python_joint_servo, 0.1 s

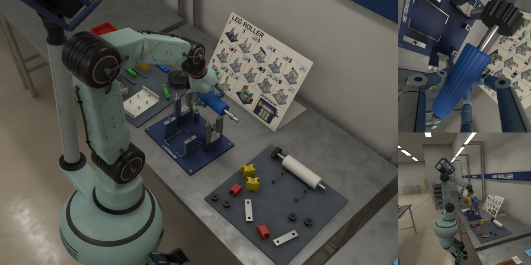R joints -7 -16 130 -7 36 11, 359 27 1087, 37 -2 -93, 93 1 37, 35, tips 0 -36 147, 13 15 142, -14 15 142. Torso joints 257. Base. Camera -339 -729 2076, 43 50 -75, 76 -65 0
arm.servo_j([-0.117, -0.285, 2.278, -0.128, 0.629, 0.198])
arm.gripper.move(0.035)
arm.move_thumb(0.000, -0.036, 0.147)
arm.move_index(0.013, 0.015, 0.142)
arm.move_middle(-0.014, 0.015, 0.142)
torso.move(0.257)
base.move(0.000, 0.000, 0.000)

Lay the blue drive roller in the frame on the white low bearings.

arm.servo_j([-0.282, -0.266, 2.334, -0.271, 0.561, 0.474])
arm.gripper.move(0.020)
arm.move_thumb(0.000, -0.010, 0.137)
arm.move_index(0.003, 0.001, 0.134)
arm.move_middle(-0.003, 0.001, 0.134)
